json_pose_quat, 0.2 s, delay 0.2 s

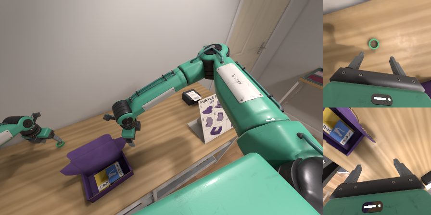R 504 -37 211, 17 -7 -98, 90 -38 19, 98. L 725 414 99, 16 -5 -99, -32 -95 0, 78. Base. Head -23 45. Camera 133 -30 747, 65 -28 -71, -39 -92 0
{"right": {"position": [0.504, -0.037, 0.211], "rotation": [0.077, 0.830, 0.550, 0.054], "gripper": 0.098}, "left": {"position": [0.725, 0.414, 0.099], "rotation": [0.013, 0.984, -0.159, 0.082], "gripper": 0.078}, "base": [0.000, 0.000, 0.000], "head": [-0.400, 0.781]}

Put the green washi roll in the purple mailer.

{"right": {"position": [0.503, -0.037, 0.211]}, "left": {"position": [0.733, 0.417, 0.083], "rotation": [0.013, 0.984, -0.154, 0.086]}, "base": [0.000, 0.000, -0.001], "head": [-0.398, 0.781]}
